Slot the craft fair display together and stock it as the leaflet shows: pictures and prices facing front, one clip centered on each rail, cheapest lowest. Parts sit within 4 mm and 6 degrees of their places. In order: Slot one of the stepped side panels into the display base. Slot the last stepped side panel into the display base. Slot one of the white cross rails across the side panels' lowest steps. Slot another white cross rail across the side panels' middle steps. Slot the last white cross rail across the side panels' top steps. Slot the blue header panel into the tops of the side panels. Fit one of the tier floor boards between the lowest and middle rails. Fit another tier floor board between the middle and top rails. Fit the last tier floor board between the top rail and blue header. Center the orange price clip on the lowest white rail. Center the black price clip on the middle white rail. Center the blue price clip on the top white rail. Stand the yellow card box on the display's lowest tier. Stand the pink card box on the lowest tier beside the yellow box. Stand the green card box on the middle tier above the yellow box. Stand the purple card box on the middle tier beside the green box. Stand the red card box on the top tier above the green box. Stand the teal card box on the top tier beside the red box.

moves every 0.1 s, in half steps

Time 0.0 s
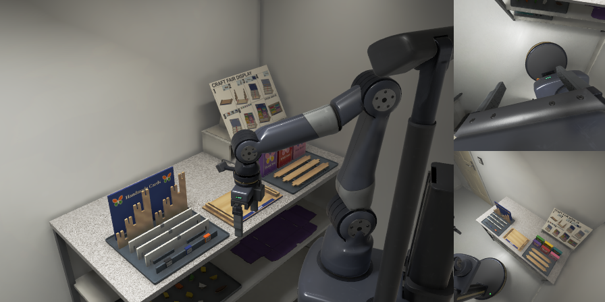C528 R511681478500600500539500592110e590593487

R501500501
B503499495
B511498483
B522496467
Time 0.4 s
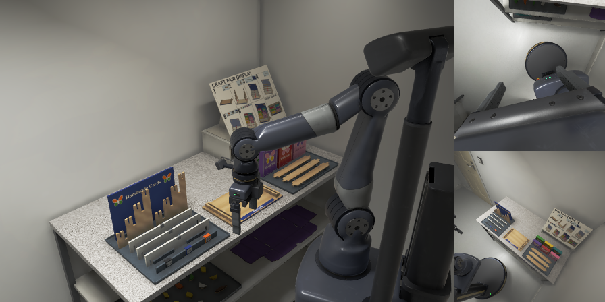C528 R509681483499600501543500590110e588593489

B531494452
R496500504 B538491441
B542490434
B543490432
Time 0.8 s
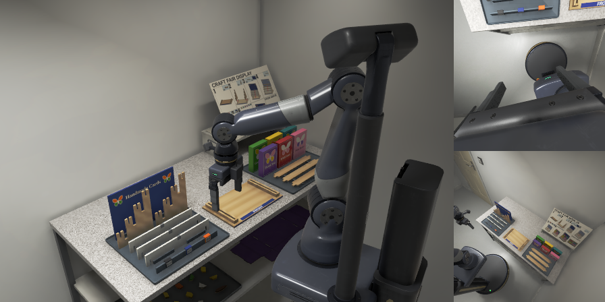C528 R496681510500600501559500581110e577593500

B542491435
B537492442
B529493454
B520495468
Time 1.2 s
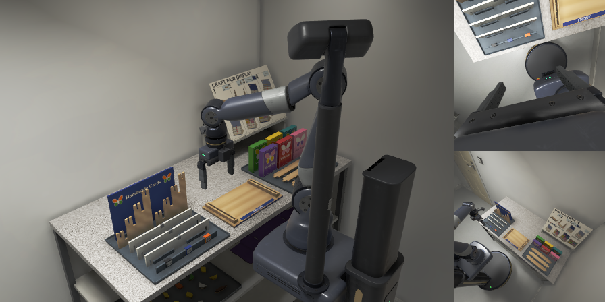C528 R490681536500600500571500571110e567593514

B510498485
hold
hold
hold
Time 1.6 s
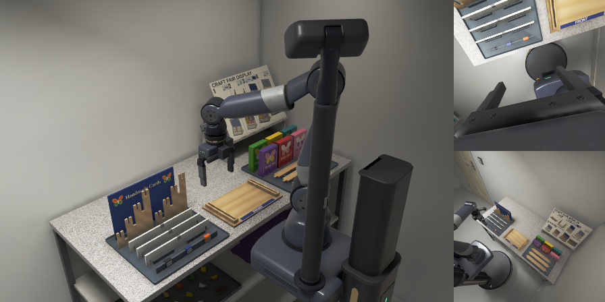C528 R490681538500600500572500570110e566593516

hold
R499488504500506500460
R498478509500512500460
R495484514500514500460
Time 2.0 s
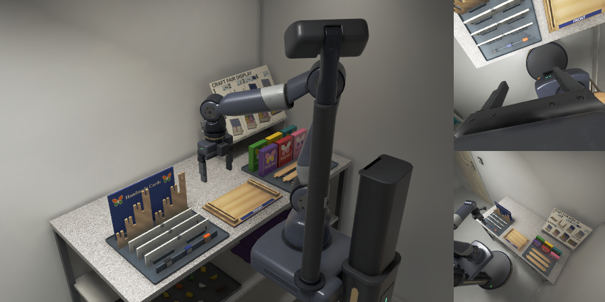C528 R489678539500600501575500566097e566593516

R491494519500514500460
R487502523500518500460
R483504530500522500460
R478508539500528500460
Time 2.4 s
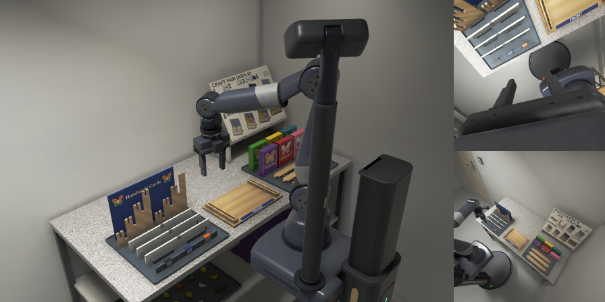C528 R486678545500600500585500553056e562593517

R474512546500534500465
R471514549500536500500
R471516549500534500500
R470518551501536501500
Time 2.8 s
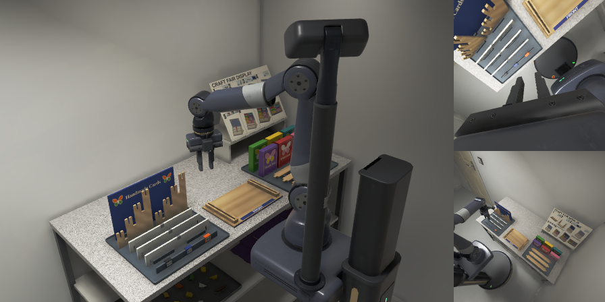C528 R479682555500600500596500529026e552593522

R470516551501536501500
R471516552501536501500
R472518551500536500500
R471518549500536500500
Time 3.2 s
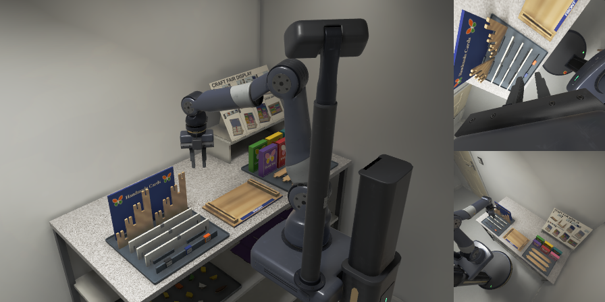C528 R473685565500600500600500505026e542595528

R471516549500536500500
R472516551501536501500
R471518549501536501500
R471518549500536500500
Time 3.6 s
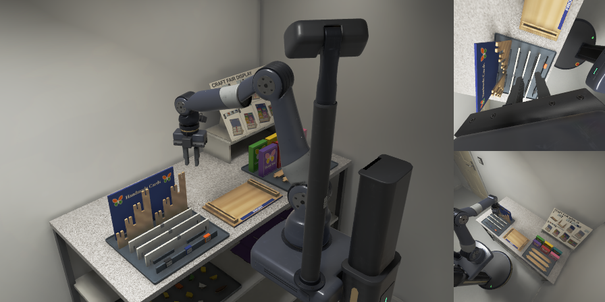C528 R466689576500600500597500477026e533599535

R471518549500536500500
R472518551501536501500
R471518549501534501500
R471520549500534500500
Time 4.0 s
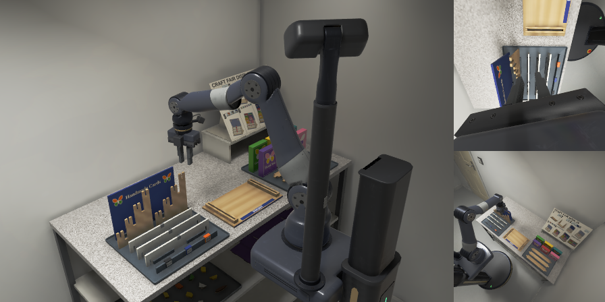C528 R460693587500600500588500452026e525604542

R472522548500536500500
R478520542501532501500
R482516535501524501500
R487518523500518500500
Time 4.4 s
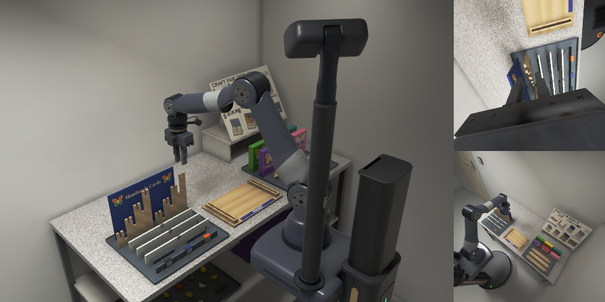C528 R454698597500600500574500433026e518610549

R493520513500512500500
R497512506501506501500
R500504503
hold
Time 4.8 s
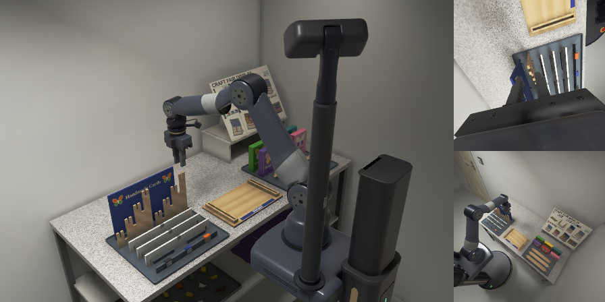C528 R453701599500600500570500428026e516612551

R503500500500500500500
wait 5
R503496500
hold
hold
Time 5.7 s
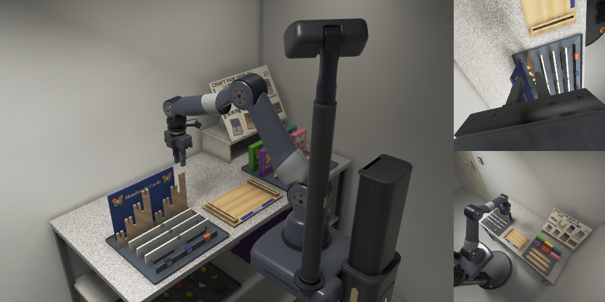C528 R453701599500600500570500428026e516612551

R504498498
hold
R503500500
R503516500
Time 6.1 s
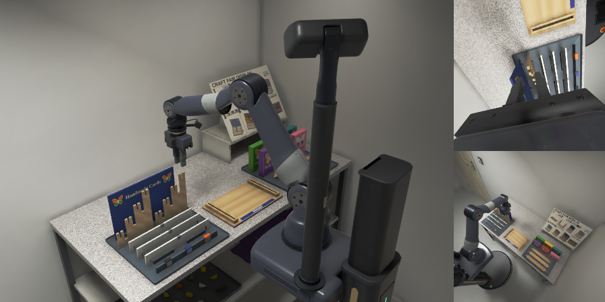C528 R453701599500600500570500428026e516612551

R504532501
R506540500
R504544498
R503548500
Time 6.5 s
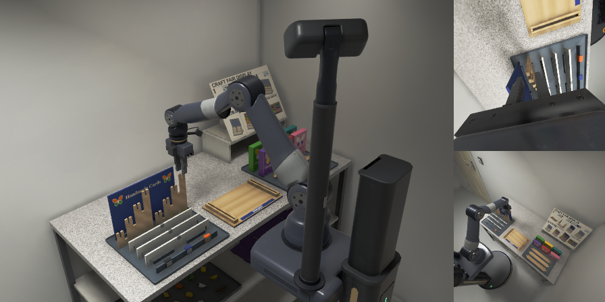C528 R453710599500600500570500428026e514614553

R503548500
R503544500
R501536499
R501522499
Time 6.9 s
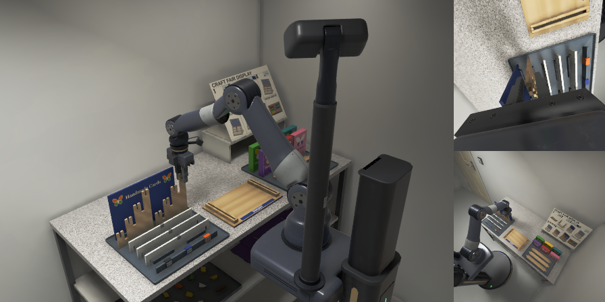C528 R453720599500600500570500428026e511618555

hold
hold
R503496500500502500474
hold
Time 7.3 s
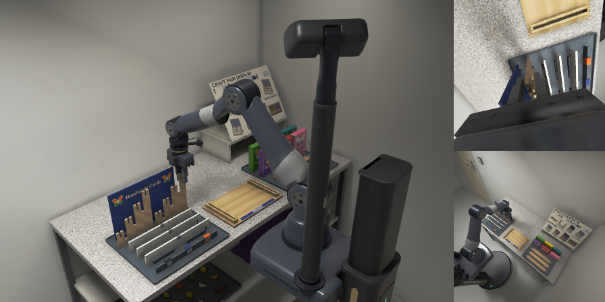C528 R453721599500600500569500428022e511618555

R503498500
hold
hold
hold
R503496500
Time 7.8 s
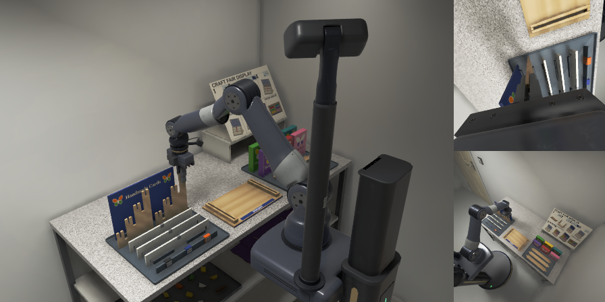C528 R453720599500600500569500428006e511618555

R503480500
R503464500500498500500
R507456504500492500500
R513460509500488500500
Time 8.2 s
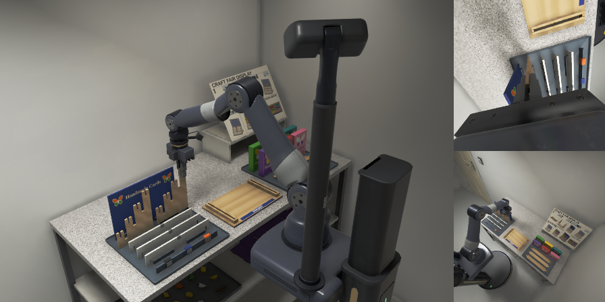C528 R454713600500600500572500431006e513616554

R521462522499482501500
R530464530499478501500
R541464541500474500500
R550466546500468500500
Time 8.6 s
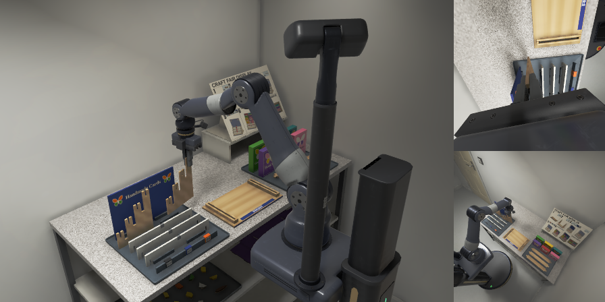C528 R461706607500600500583500445006e518613555

R556476546499466501500
R560484544500464500500
R561490543500464500500
R561498540500466500500
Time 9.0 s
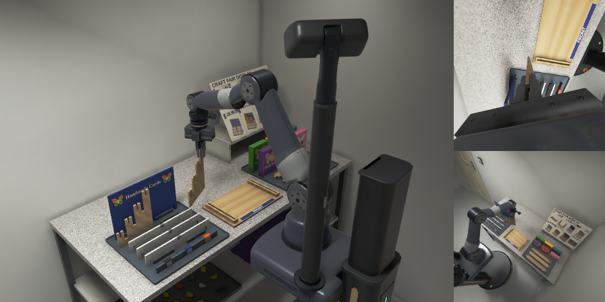C528 R472703616500600499594500466006e524611558

R564502540500464500500
R564502540500464500500
R564504540500464500500
R565506538500464500500
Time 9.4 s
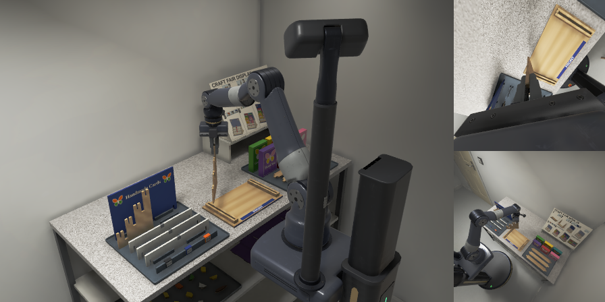C528 R488704626500600499600500496006e530611562

R564508537499464499500
R564508537499464499500
R564508537500464500500
R564508537499466501500
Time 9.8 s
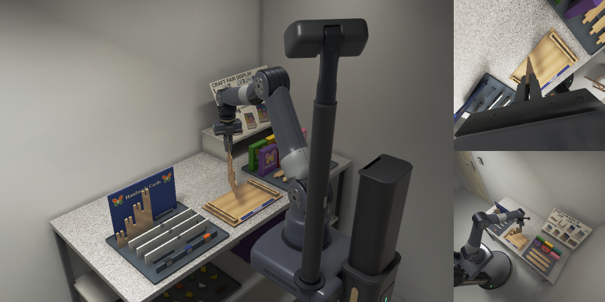C528 R501706634501600498597499524006e535612566

R564508537500466500500
R564510540500464500500
R562510538500464500500
R561510537500466500500
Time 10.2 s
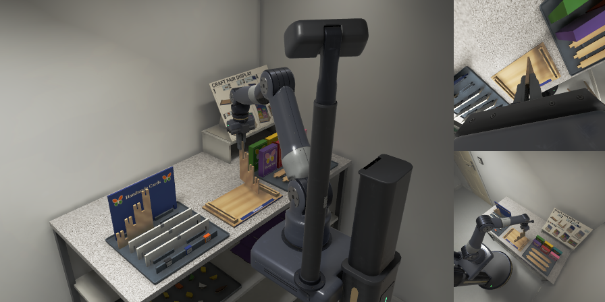C528 R515709643501600498587500549006e540614572

R554508530500470500500
R543508524500474500500
R533508520500478500500
R526510516500484500500
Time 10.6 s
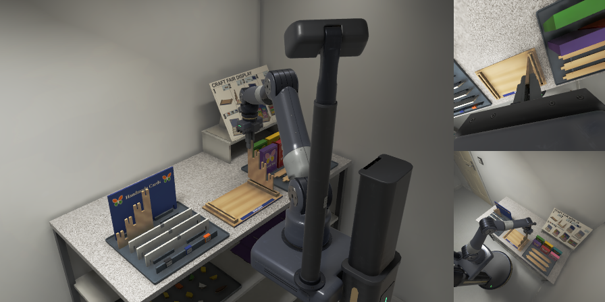C528 R524711649501600498577500564006e544616576

R519512509500488500500
R513514504500490500500
R506510500499494499500
R503504500
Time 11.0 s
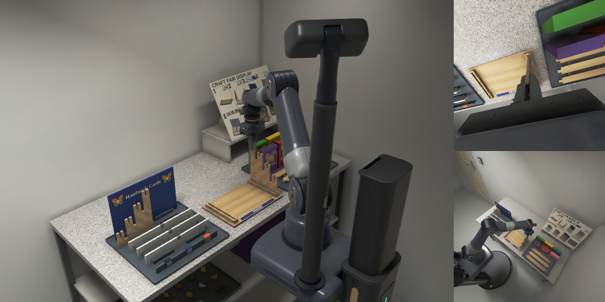C528 R526714650502600497572500569006e545618578

R500500500501498499500
R501498499
hold
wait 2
R500500497
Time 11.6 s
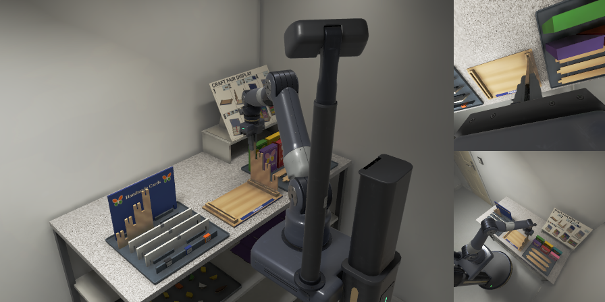C528 R526714650502600498572499569006e545617578

R499502499
R499506499
R499508499
R499506499
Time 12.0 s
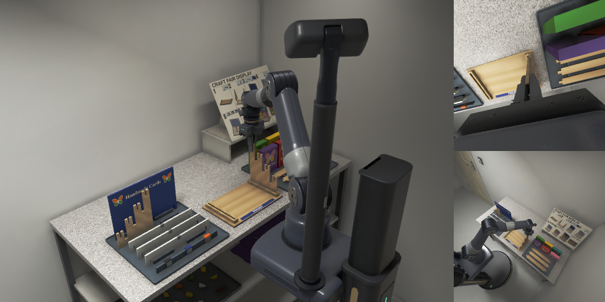C528 R526715650502600498572499569006e544618578

R499504501
R500504500
R501508499
R501510499
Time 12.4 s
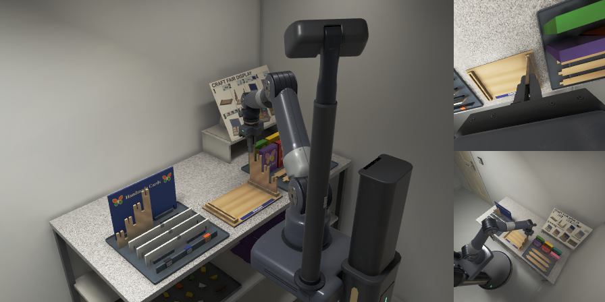C528 R525717650502600498572500569006e544619579

R501510499
R505508494503500503500
R508506491504500504500
R505502494504500504500
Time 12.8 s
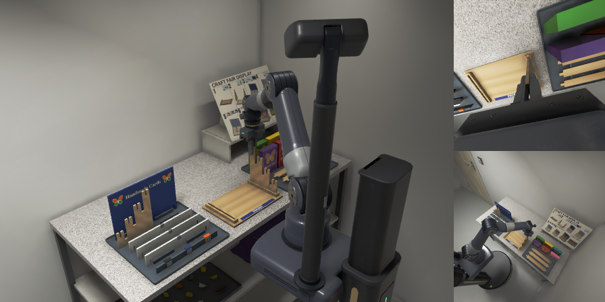C528 R526719650501600499572500569006e545618578

R503500497
hold
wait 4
R500500497
hold
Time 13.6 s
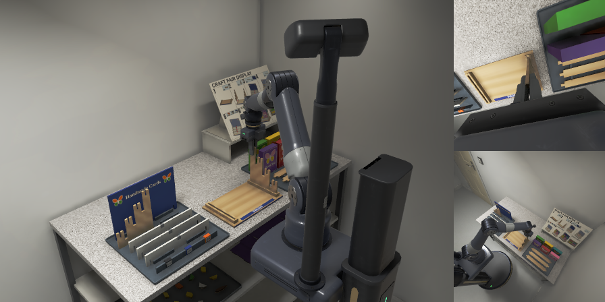C528 R526719649500600501572500569006e545618578

hold
hold
R501500499500500500518
hold
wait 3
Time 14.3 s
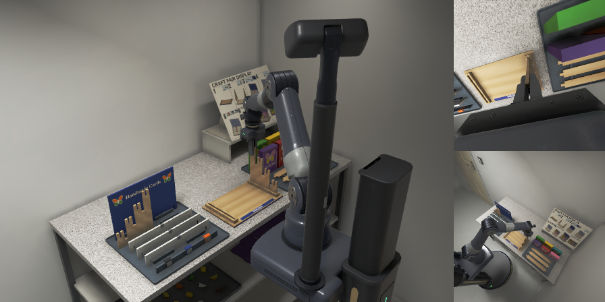C528 R526719649500600500572500569011e545618578

hold
hold
hold
R501486499
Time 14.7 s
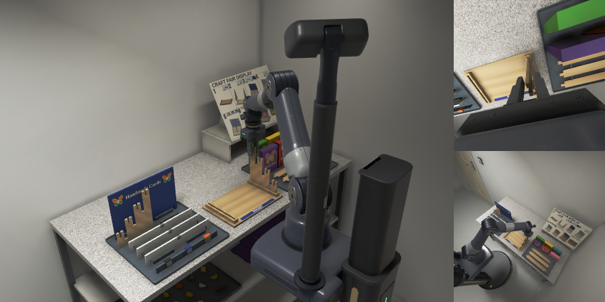C528 R526720649500600501572500569024e545618578

R501468499
R501452499
R500444497500502500500
R493448493500506500503
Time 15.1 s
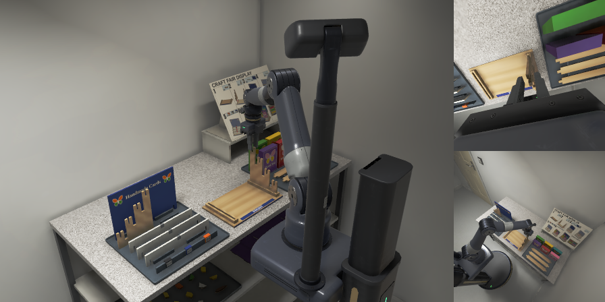C528 R526710649500600501572499569024e546615575

R482462487500512500500
R472476477500516500500
R462486468500518500500
R449492458500524500500
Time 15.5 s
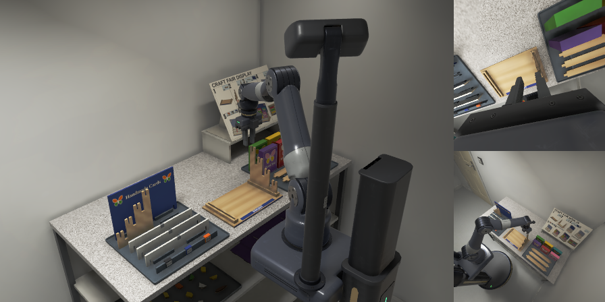C528 R520705644500600501580499561027e544612570

R434494448500530500500
R424496438499532501500
R420496437499534501500
R418498435500534500500
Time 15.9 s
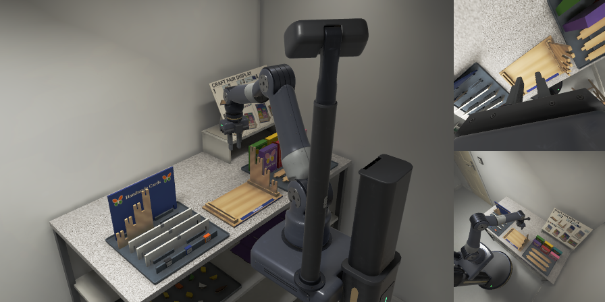C528 R504704632500600501592500540027e538609563

R418498435500534500500
R419500434499534501500
R421500435499534501500
R420498437500534500500
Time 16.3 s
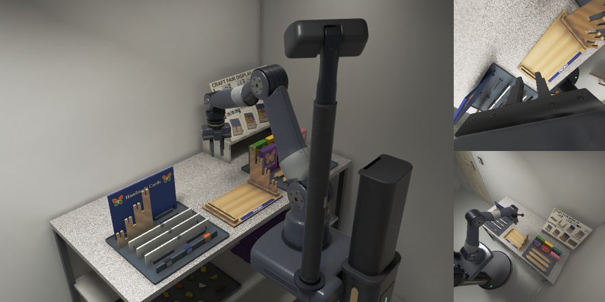C528 R488704620500600500598500518027e531608557

R418500435500534500500
R418500435499534501500
R418500435499534501500
R421500435499534501500
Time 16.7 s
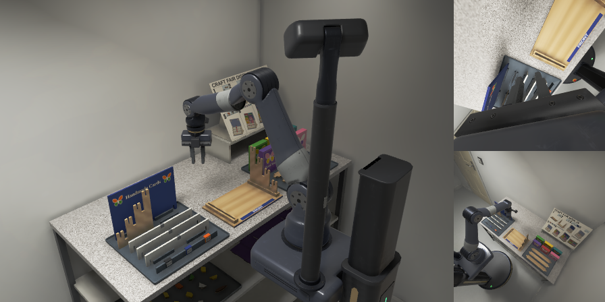C528 R470704606500600500600500492027e523609552

R421500435500534500500
R420500437500534500500
R420502437500534503500
R420502437500536503500
